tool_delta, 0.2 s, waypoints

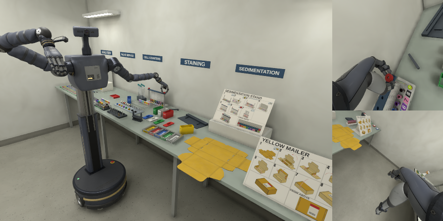R -592 178 1040, 0 100 0, 72 0 -69, 96, tips 15 -12 123, 21 106 124, 4 106 125, -13 107 122, -28 104 102. L -7 577 2115, 0 100 0, -99 0 -17, 25, tips 19 -27 124, 24 -67 125, 5 -67 124, -10 -43 57, -22 -41 51. Base. Camera 777, 1 36 93, 100 -2 0

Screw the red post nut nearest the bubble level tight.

R500500500t500500500 L500500500500500500503t498501501i500499501m500499501r500502507l501502506 B500500500
